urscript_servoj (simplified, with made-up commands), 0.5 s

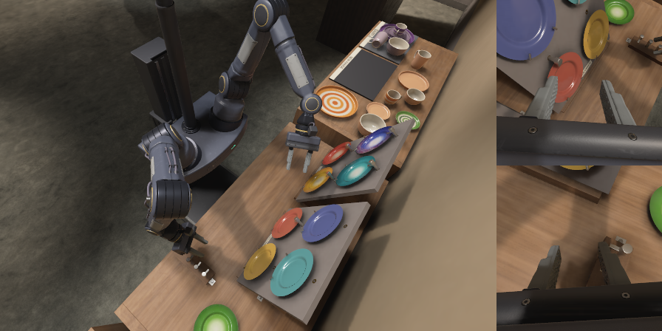R joints 20 55 -43 127 117 67 -10, 368 -355 124, 67 23 -70, 46 -87 16, 44. L joints -31 21 -23 107 44 36 95, 496 34 411, 35 -62 -70, -87 -49 1, 50. Torso joints 569. Base. Camera 589 -441 1147, -27 43 -86, 78 62 6
right: servoj([0.3480, 0.9516, -0.7582, 2.2122, 2.0399, 1.1611, -0.1743])
right: rq_move(154)
left: servoj([-0.5401, 0.3735, -0.4028, 1.8661, 0.7617, 0.6240, 1.6501])
left: rq_move(140)
set_torso([0.569])
set_base([0.000, 0.000, 0.0000])

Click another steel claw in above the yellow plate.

right: servoj([0.5735, 0.9573, -0.7868, 2.1713, 2.0081, 1.1875, 0.0684])
left: servoj([-0.5407, 0.3739, -0.4036, 1.8644, 0.7600, 0.6255, 1.6522])
